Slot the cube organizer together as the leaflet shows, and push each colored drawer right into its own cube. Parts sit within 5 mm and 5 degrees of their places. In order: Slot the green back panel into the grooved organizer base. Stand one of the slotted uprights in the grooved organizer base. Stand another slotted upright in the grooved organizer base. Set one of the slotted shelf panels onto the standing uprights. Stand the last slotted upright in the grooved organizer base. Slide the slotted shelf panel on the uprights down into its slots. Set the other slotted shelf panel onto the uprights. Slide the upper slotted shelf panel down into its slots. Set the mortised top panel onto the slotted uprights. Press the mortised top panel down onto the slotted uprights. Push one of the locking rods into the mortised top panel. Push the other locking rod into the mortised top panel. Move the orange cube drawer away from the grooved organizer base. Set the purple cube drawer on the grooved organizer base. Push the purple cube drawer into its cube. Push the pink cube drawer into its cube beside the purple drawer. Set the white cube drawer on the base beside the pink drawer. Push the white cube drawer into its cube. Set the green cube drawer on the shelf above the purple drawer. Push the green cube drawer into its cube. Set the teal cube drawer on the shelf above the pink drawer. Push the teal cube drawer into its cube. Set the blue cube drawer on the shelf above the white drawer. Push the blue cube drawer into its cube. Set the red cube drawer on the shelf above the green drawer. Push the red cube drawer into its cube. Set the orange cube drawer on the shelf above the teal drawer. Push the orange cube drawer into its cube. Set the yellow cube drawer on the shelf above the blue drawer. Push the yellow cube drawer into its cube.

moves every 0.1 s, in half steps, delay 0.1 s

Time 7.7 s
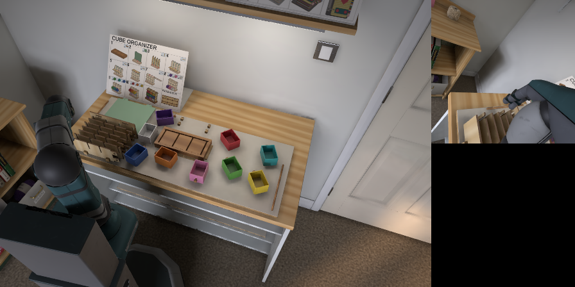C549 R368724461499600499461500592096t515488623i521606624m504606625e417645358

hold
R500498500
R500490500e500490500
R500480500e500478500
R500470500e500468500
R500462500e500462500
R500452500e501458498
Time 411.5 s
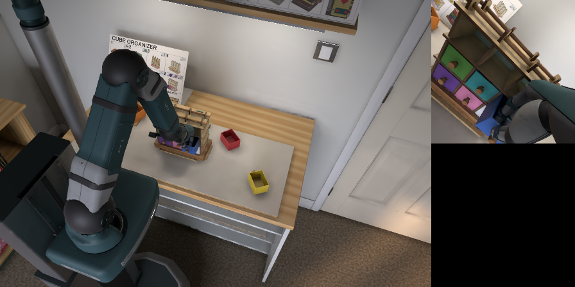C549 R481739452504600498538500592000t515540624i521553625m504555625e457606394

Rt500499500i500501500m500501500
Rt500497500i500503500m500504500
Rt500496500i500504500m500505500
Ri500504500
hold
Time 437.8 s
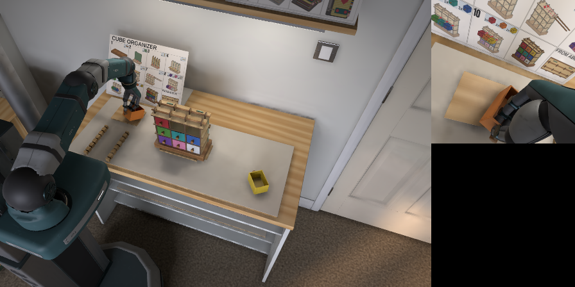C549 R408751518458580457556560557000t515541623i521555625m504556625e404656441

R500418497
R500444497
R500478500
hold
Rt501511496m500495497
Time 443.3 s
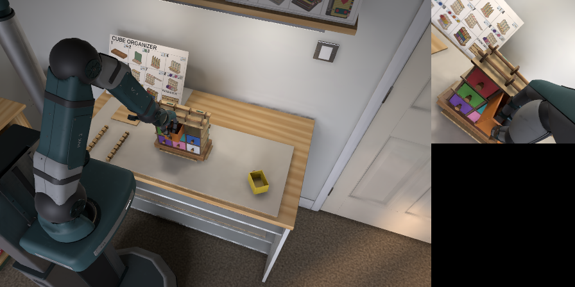C549 R465725457504600496540502592000t515540623i521553624m504555624e433597389

R499502504504500498500
hold
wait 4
R500498497
hold
hold
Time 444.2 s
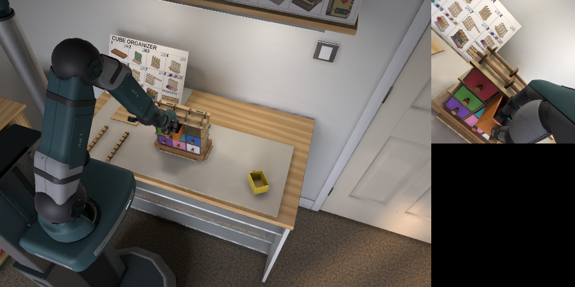C549 R465726458505600499540499592000t515540623i521553624m504555624e434597390

hold
Rt501508497i499493497m501497499
Rt500503499i500498499m500499499
Rt500499500i500501500m500501500
Rt500497500i500503500m499504500
Rt500497500i500503500
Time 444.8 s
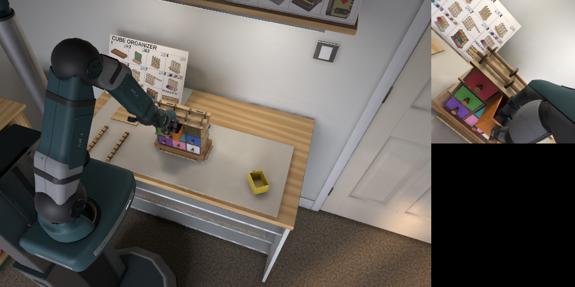C549 R465726458505600499540499592001t515539623i521554624m504556624e434597390

Rm500502500
R498498499
R495480491
R490462477498498499500
R479466448i500501500
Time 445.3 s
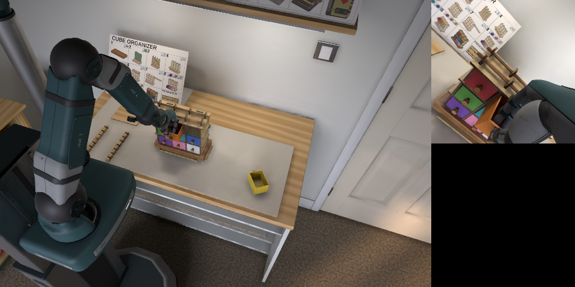C549 R465724457505600499540498592007t515536623i521557624m504559624e433596389

R470486428500498497500t500498501i500502501m500501501
R473524436i500503501
R483558459501500498500t501497501m500502501
R493586482502500497500
R498592493504500498500
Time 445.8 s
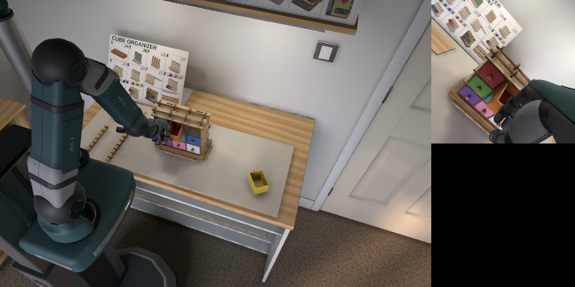C549 R459725443507600500539497592011t515534624i521560625m504560625e430593383

R498562496
R498522499
hold
hold
hold
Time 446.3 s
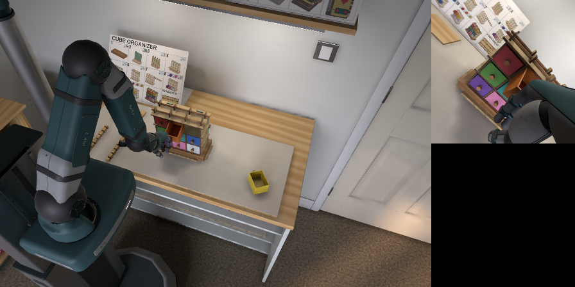C549 R458738442508600501539495592013t515533624i521560625m504561625e436601395

hold
R500500500
R502500501
hold
hold
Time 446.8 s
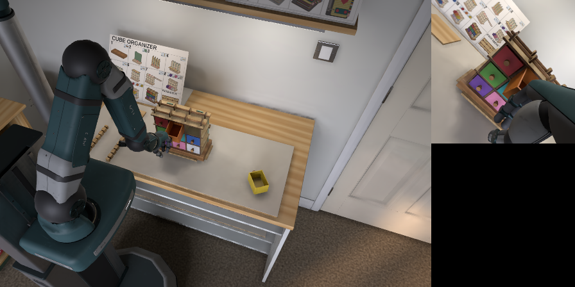C549 R459738443508600501539495592013t515533624i521560625m504561625e436601395

hold
R503498510508500496500m501500500
R507496518515500494500
R507488523512500494500
R508480526510500497500
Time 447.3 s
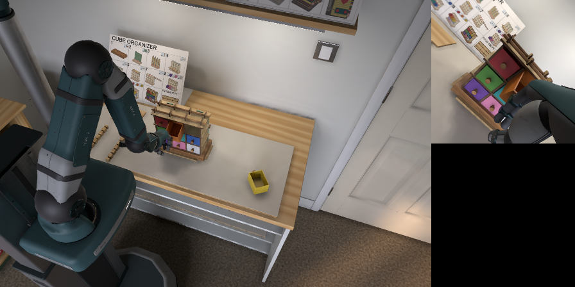C549 R460737445511599508539489592012t515533624i521560625m504561625e437602396

R509480530510500497500
R513484533508500496500m499501500
R513490535507500498500
R510496536507500498500
R508498529507500498500
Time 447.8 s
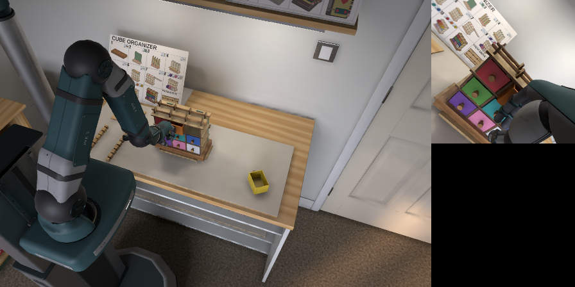C549 R463733454514598515538481590013t515533624i521560625m504561625e437602396

R507496521507500498500
hold
R500498503
hold
hold
R510488480489510511500t500497500i500503500m500502500
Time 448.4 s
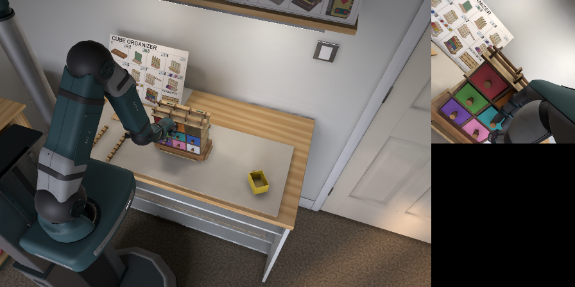C549 R464733458515597518538477590013t515533624i521560625m504561625e437604398

R525480461480524525500
R552486459483540535500
R576504470491554538500
R594516480495564539500
R602522480498568539500
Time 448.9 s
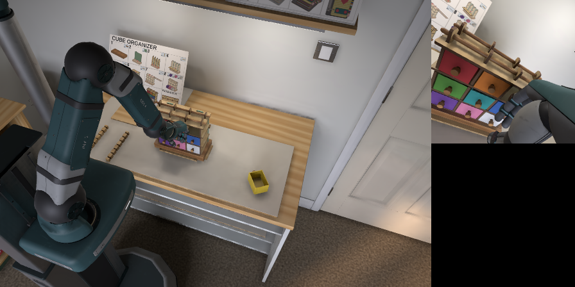C549 R477732450488599507572503569018t515530624i521563625m504563625e442601391

R603524479500570536500
R604524477501570534500
R604524477501570534500
R604524477501570531500
R602524476502570530500
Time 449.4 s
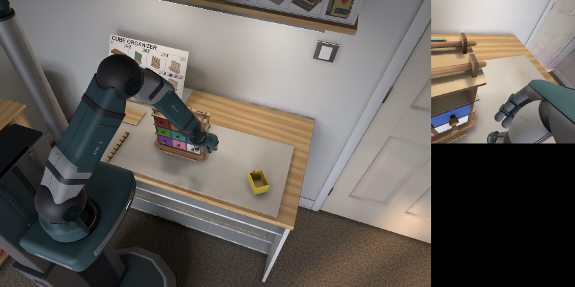C549 R502738446466591524594531514018t515530624i521563626m504563625e457609391

R601524474501568528500
R598524475499568527500
R597524476500568526500
R594524477499566524500
R594524477497566523500
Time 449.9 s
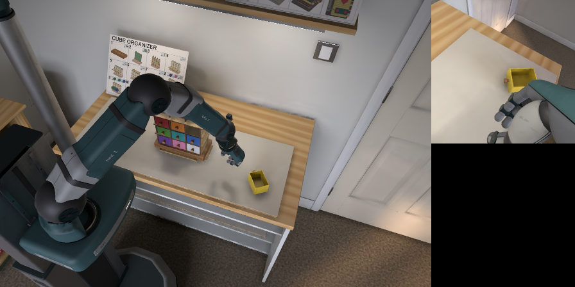C549 R525744441465583544578552464018t515530624i521563626m504563625e468619391

R596524478496566522500
R593522481494566521500
R590522482494566521500
R585522482494560518500
R554514489494538511500
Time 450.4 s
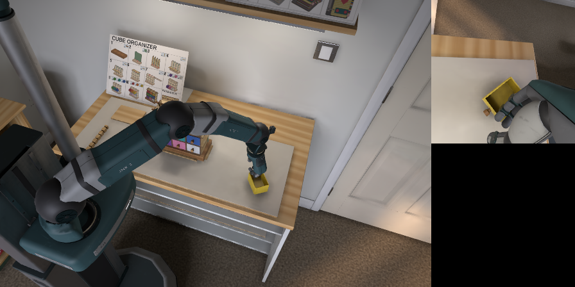C549 R552750436481580557527560425018t515530624i521563626m504563625e484644390

R520504498
hold
R499498502501500498500
hold
R500504500
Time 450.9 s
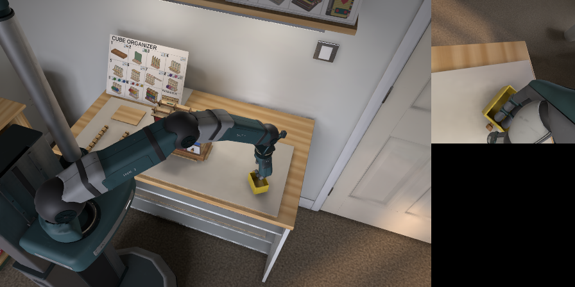C549 R554751436484580558521560423018t515530624i521563626m504563625e485648389

R500524500
R501546498
R501550498
R500540500
R500520500
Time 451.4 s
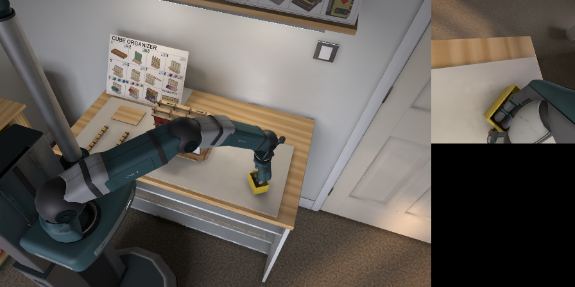C549 R555760436484580558521560423018t515530624i521563626m504563625e487655390

hold
R500500500
hold
Rt500506500i500495500m500495500
hold
Ri500494500m500495500
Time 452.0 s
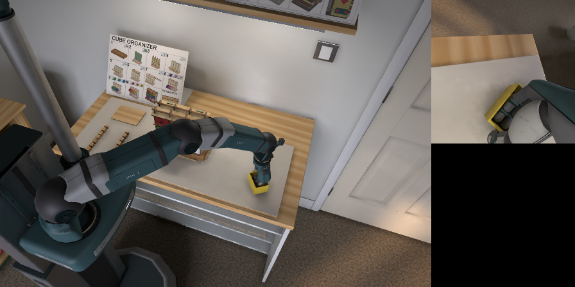C549 R554761436484580558521560423014t515532625i521561626m504561625e487656390

Rt500505500i500494500m501495500
Rt499500500i500494500m500495500
Rt500502499i500498499m500500499
Rt501508497i500496498m500499499
Rt502515495i500494497m500498499
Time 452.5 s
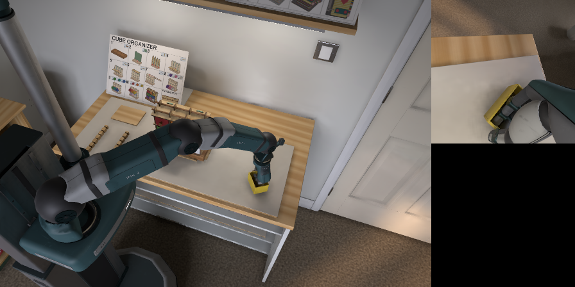C549 R554761436484580558522560423006t515535624i521556625m504557625e487655390

Rt502517494i499491496m501496498
hold
Rm500495498
hold
Ri500493498
R500498500
R500484500
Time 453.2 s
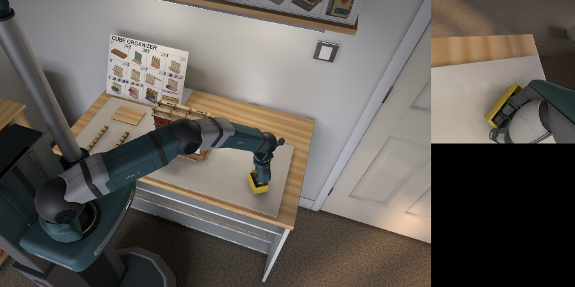C549 R555761435484580558522560423004t515536624i521554625m504556625e487655390

R500466500
R500448500
R500438500t501513495i500491496m501496498
R500424500
R500418500
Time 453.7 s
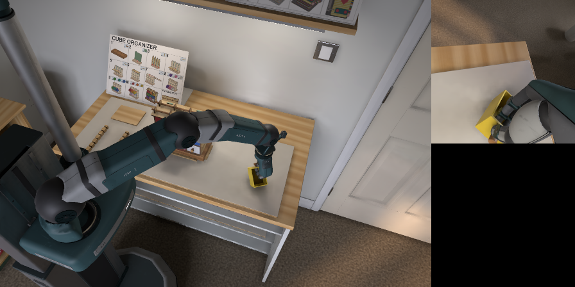C549 R555747436484580558521560423000t516541622i521554625m504555625e484645389

R498444499t500509497m500495497
hold
hold
hold
R500498500 B501500500
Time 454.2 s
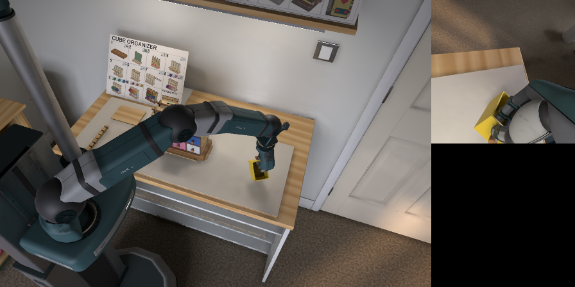C549 R555740435484580558521560423000t516541623i522554625m504555624e483641388

B509500500
B524500500
B539500499
B549500499
B553500499
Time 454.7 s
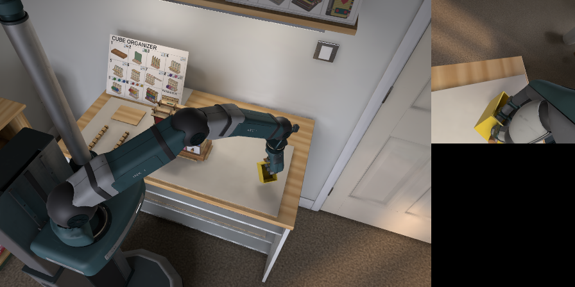C549 R568740430484580558521560423000t516541623i522554625m504555624e497641383

B549500499
B538500499
B521500499
hold
hold
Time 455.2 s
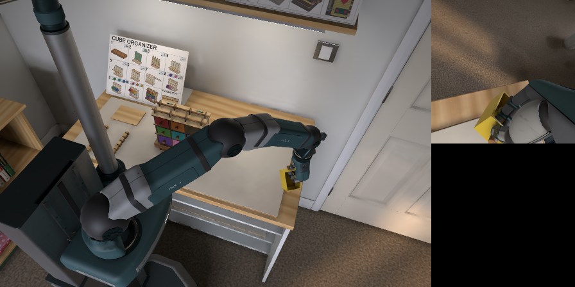C549 R584740424484580558521560423000t516541623i522554625m504555624e512641378

hold
hold
hold
hold
hold
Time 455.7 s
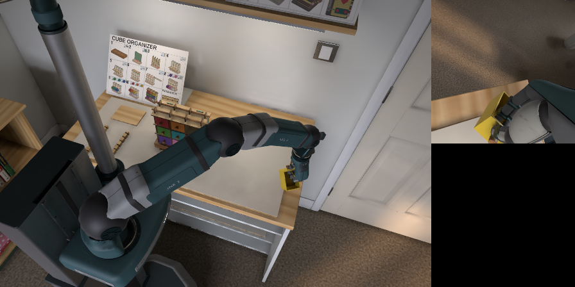C549 R584740425484580558521560423000t516541623i522554625m504555624e512641378

hold
R460494487503480492500
R417488476505462486500
R393482468506454482500
R395484466506452482500
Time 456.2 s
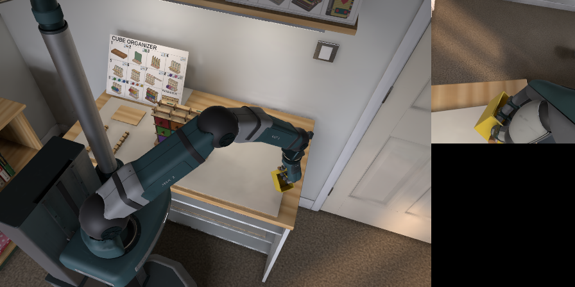C549 R570738421478579557542560432000t516541623i522554625m504555624e505625375

R398486469503452482500
R399486470502452481500
R396486470502450481500
R394486471500450480500
R397486473499450479500
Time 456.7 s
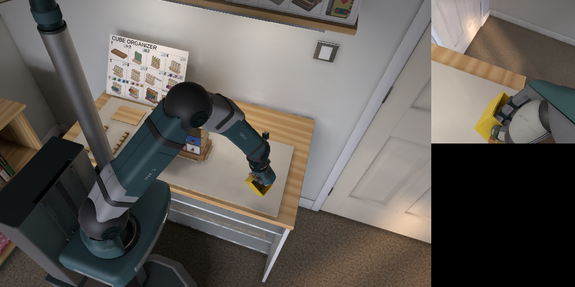C549 R542734413470583547577550461000t516541623i522554625m504555624e489606369

R397486476499450479500t501509497i499490496m500494497
R399486490497446478500
R404486506497442478500
R408484530497438475500
R412484551498434473500
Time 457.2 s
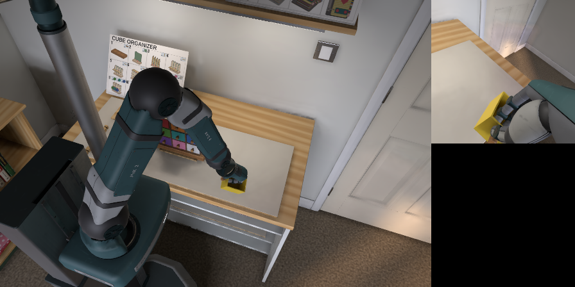C549 R517730411470591529595530506000t516540623i522554625m503554624e475596366

R415484563498430473500
R414484568498430470500
R413486569501430470500
R412484568501432470500
R410484567502432468500
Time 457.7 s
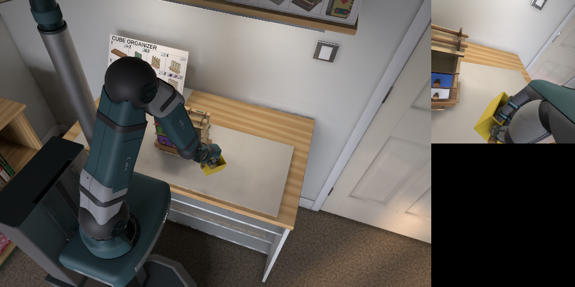C549 R499727425482598512581507558000t516540623i522553625m503554624e466594370

R410484567503432467500
R410486567504434465500
R414488562506440466500
R441492540505462481500
R474496518502486494500
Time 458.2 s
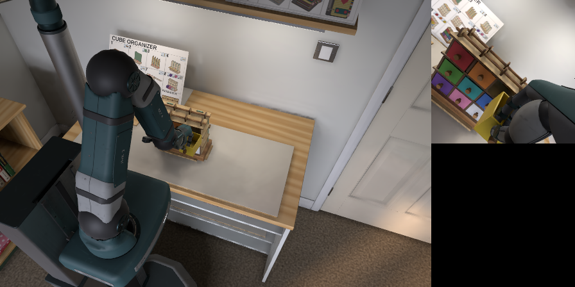C549 R478723440508599511534487593000t516540623i522553625m503554624e456593375

hold
hold
hold
hold
R499500502
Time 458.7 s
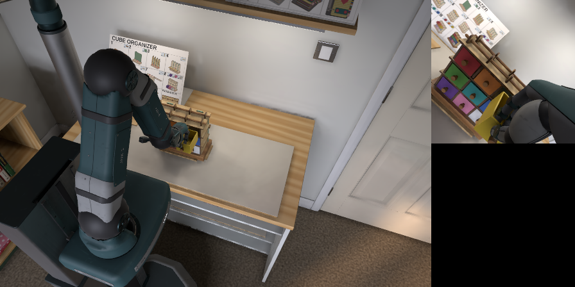C549 R478723441507599511533487593000t516540623i522553625m503554624e455593375

hold
R497500500
R498500499
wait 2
R505504514500498500500
R509506525500498497500
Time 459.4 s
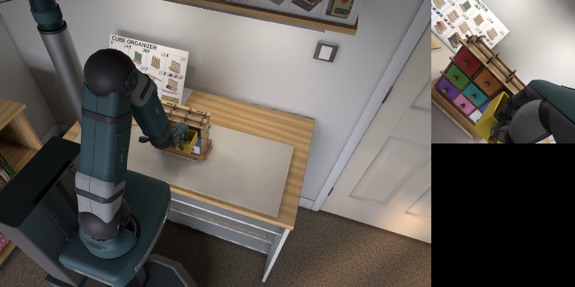C549 R477723441507599511533487593000t516540623i522553625m503554624e455593375

R511504529
R509500527
R509500525500500500500
R509500525
R510500526
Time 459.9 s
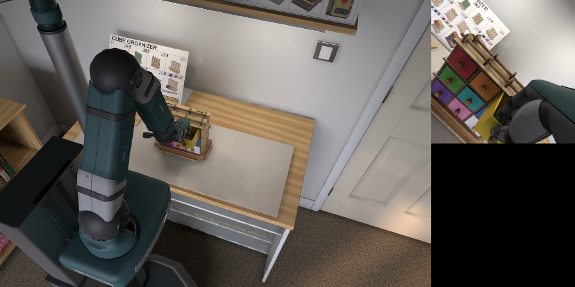C549 R480724449508599511532487594000t516540623i522553625m503554624e457596380

R508500522
R505500514
hold
hold
hold
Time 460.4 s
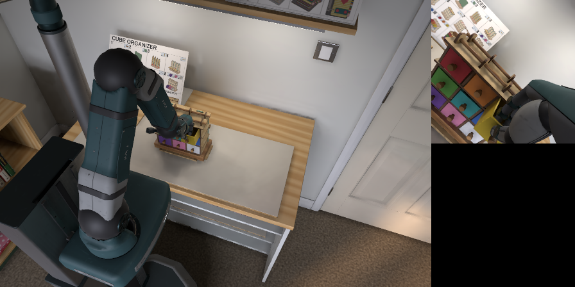C549 R481724453508599511532487594000t516540623i522553625m503554624e457597381

hold
hold
R501498498
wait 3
Rt501505498i499495498m501497498
Rt500499500i500499500m500499500
Rt500498500i500502500m500502500
Rt500497500i500504500m499504500
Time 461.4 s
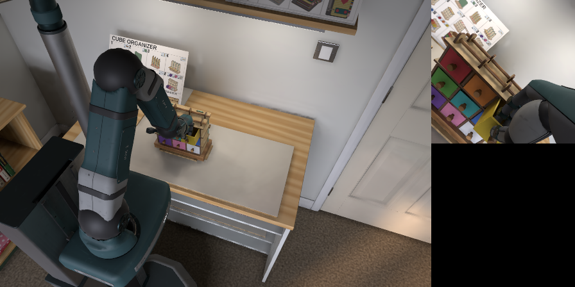C549 R482724452508599511532487594000t516538623i522554625m504554624e457597381

hold
hold
hold
hold
R498490493
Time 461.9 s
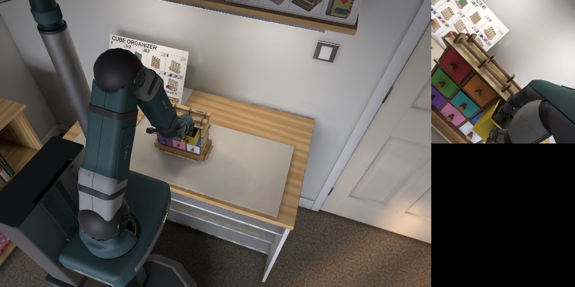C549 R482724452508599511532487594007t516536623i522558625m503558624e457597381

R494470485499500502500
R485464463495502504500
R475478438487502507500t500499500i500502500m501502500
R473510431487502507500t499498501m501502501
R478544447491502505500i500502500m501502501
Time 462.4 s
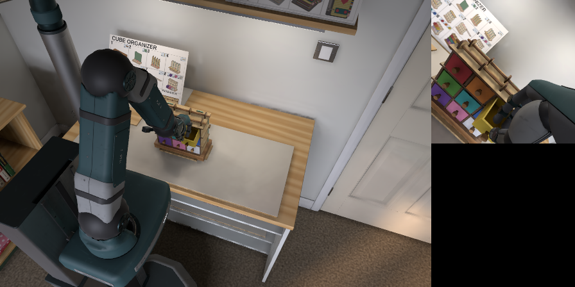C549 R478719443505600506533493594008t516536623i522558625m503559624e454591371

R486574469t499498501i499502501
R494594488502500501500m500501501
R498580496503500500500t500499500
R500540497
R500508497
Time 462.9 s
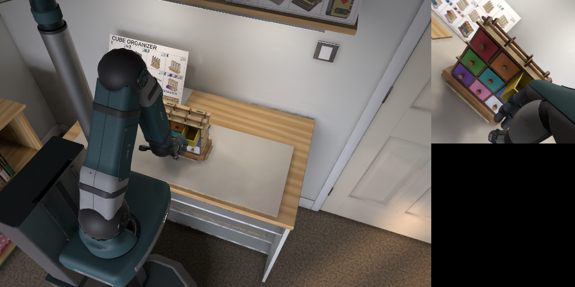C549 R475736437503600504534495594012t515533624i521561626m504560625e459600385

hold
R500500500
R502502507504500498500
R505500516511500496500
R506494522514502495500
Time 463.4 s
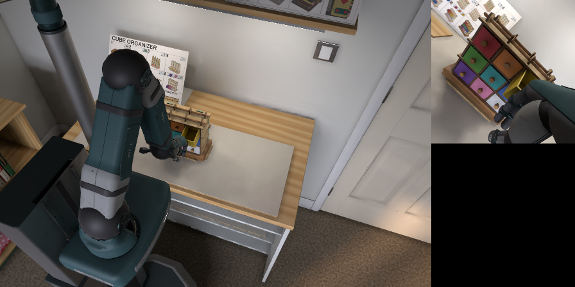C549 R475738438504600506534493594013t515533624i521561626m504560625e460602388

R508484526512502497500m500501500
R511480529510500497500
R511482531508500496500
R511488534507500498500
R512494537507500498500m500502501
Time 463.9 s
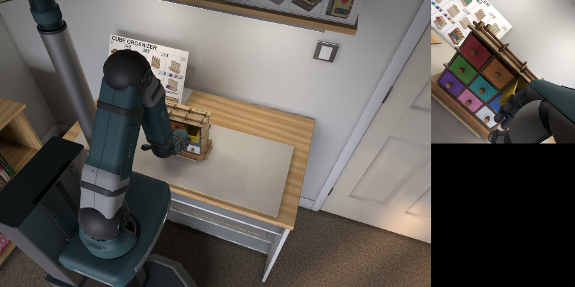C549 R478734445507598516534483592012t515533624i521561626m504559625e460602388

R510498533507500498500
R507498523507500498500
R505496514
hold
hold
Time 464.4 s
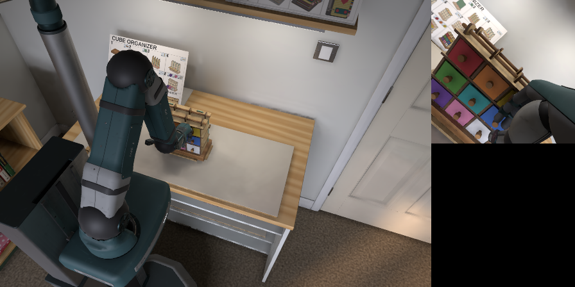C549 R480733452509598520534478591013t515533624i521561626m504561626e460603390

hold
R511474473489504504500t500488501i500512500m500512500
R525450446478510508500t500486501i500513500m500513500
R547442436480518510500t500488500
R572448440487524507500
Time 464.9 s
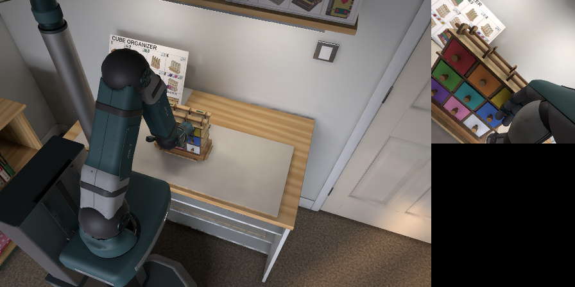C549 R483727445506599511539487591034t515523625i521571626m504572626e459596378

R589454445491528505500
R589458450494526505500
R560472465496518502500
R526488482
hold
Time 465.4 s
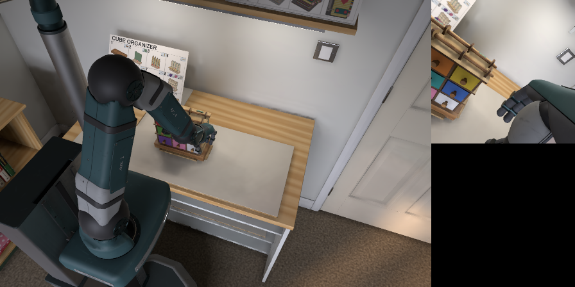C549 R500717434503600505556494583040t515520624i521574626m504574626e460591367

hold
hold
hold
hold
R503500500
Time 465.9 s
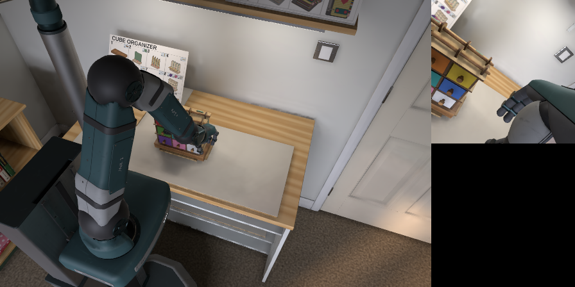C549 R501717433503600505557494582040t515519624i521574626m504574626e460591366

hold
hold
hold
hold
hold
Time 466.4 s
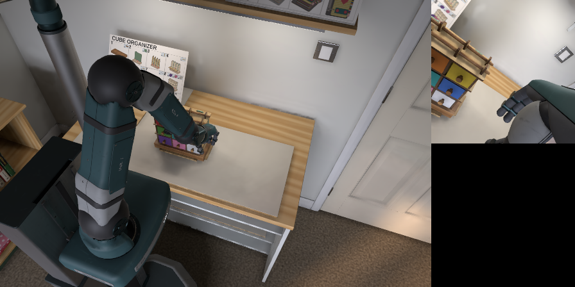C549 R501717433503600505557494582040t515519624i521574626m504574626e460591366

hold
hold
hold
hold
